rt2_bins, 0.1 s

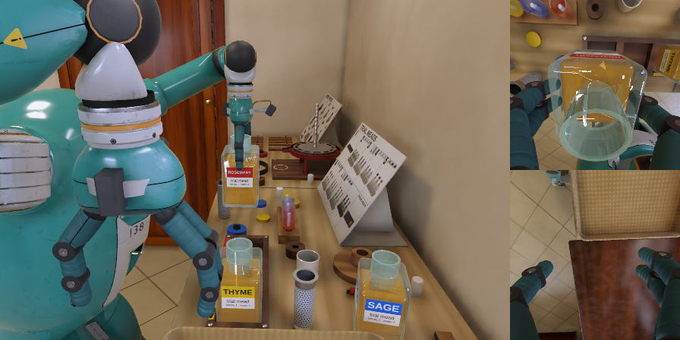R 308 -425 324, 1 0 -100, 100 1 1, 102, tips 0 -60 145, 12 59 147, -12 59 147. L 356 141 276, 0 0 -100, -1 -100 0, 82, tips 0 50 146, 12 -48 147, -12 -48 147. Base. Camera 420 -698 544, -3 94 -34, 100 4 0

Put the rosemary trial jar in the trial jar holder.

0 128 128 128 128 128 128 48 128 128 128 128 128 128 128 128 128 128 125 119 128 128 129 120 128 128 128 128 128 128 128 128 128 128 128 128
